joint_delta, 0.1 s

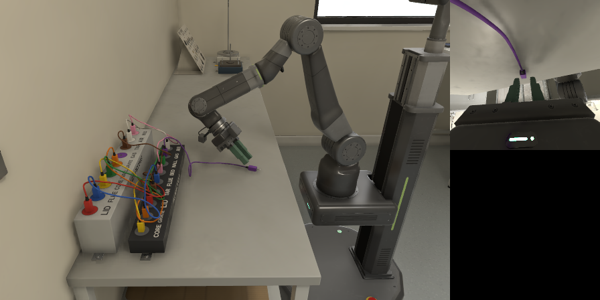R joints -12 35 80 25 104 33, 415 104 38, -66 28 -70, -40 -92 1, 22. Torso joints 253. Base. Camera 494 1053 567, -1 -89 -46, -100 1 0

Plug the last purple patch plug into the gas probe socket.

R481506524493475482500 B500500500
